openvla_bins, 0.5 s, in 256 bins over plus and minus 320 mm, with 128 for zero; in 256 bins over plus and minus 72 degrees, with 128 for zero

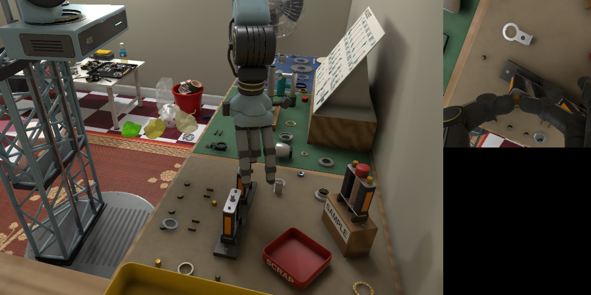R 65 19 850, -1 84 54, 20 53 -83, 5, tips 0 -16 158, 30 98 175, 0 13 160, -30 101 174. Base. Camera 1359, 0 -84 -54

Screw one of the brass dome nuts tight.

128 128 128 128 67 89 16 128 125 129 128 130 127 128 131 129 128 129 127 128 128 128
